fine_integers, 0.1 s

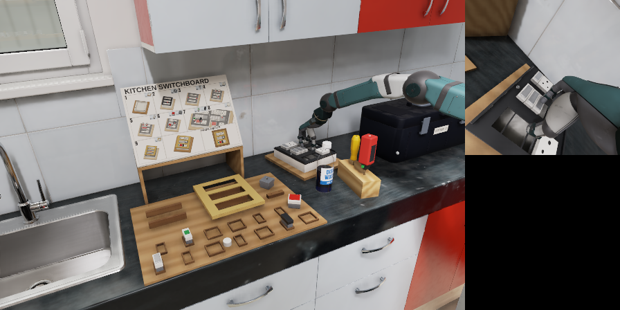R 195 -751 94, 1 9 -100, 13 -99 -9, 34, tips 15 12 124, 15 78 125, 6 44 74. Base. Camera 966 288 652, -33 -84 -42, -92 39 -6
19512,-75113,9359,-30447,-1922,-217,3356,1492,1231,12425,1513,7806,12475,647,4369,7421,0,0,0

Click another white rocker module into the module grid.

19448,-74768,9156,-30126,-1900,-151,3651,1494,1152,12422,1508,8322,12571,648,4371,7432,-5,0,0
